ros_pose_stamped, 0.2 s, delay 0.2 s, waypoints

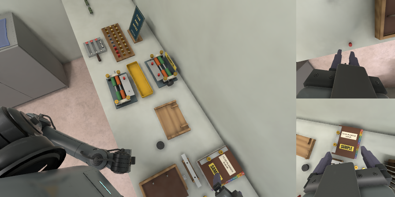R 331 -300 202, 57 0 -82, 0 -100 0, 94. L 113 97 105, 0 1 -100, -75 -66 -1, 27. Base. Head 42 69. Camera 202 37 902, 27 24 -93, 66 -75 0
right_pose: {position: {x: 0.3310, y: -0.3001, z: 0.2019}, orientation: {x: 0.954, y: 0.000, z: 0.300, w: 0.001}}
right_gripper: {position: 0.0940}
left_pose: {position: {x: 0.1127, y: 0.0966, z: 0.1046}, orientation: {x: -0.912, y: 0.410, z: -0.001, w: 0.003}}
left_gripper: {position: 0.0265}
base: {forward: 0.0000, left: 0.0000, turn_left: 0.000}
head: {pan: 0.725, tilt: 1.200}

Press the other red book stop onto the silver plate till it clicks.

right_pose: {position: {x: 0.3303, y: -0.3001, z: 0.2009}, orientation: {x: 0.954, y: 0.000, z: 0.300, w: 0.001}}
left_pose: {position: {x: 0.0990, y: 0.0818, z: 0.0666}, orientation: {x: -0.912, y: 0.410, z: -0.002, w: 0.000}}
base: {forward: -0.0001, left: 0.0000, turn_left: -0.001}
